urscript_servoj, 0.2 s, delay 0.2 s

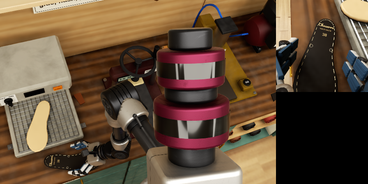R joints -13 83 112 -48 -56 -14, 394 250 22, 25 69 -68, 94 -34 0, 103. Torso joints 305. Camera -44 294 1430, 41 -26 -87, -35 -93 11
servoj([-0.2326, 1.4488, 1.9486, -0.8354, -0.9855, -0.2524])
rq_move(37)
set_torso([0.305])

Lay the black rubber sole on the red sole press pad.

servoj([-0.2366, 1.4661, 1.9300, -0.8305, -0.9854, -0.2517])
